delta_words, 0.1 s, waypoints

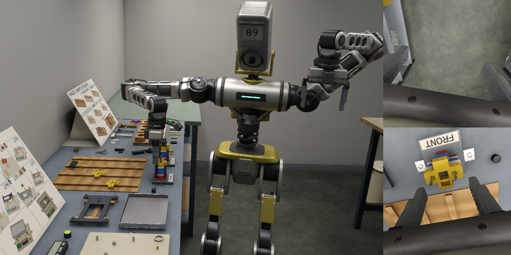R -116 502 1232, -1 100 0, 1 0 -100, 64. L 437 243 1101, 0 100 0, 98 0 -21, 110. Base. Camera 595, 1 29 96, 100 -4 0

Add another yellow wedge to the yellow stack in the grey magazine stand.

R left 90 down 8 away 2 tipaway 0 L right 0 B501500500
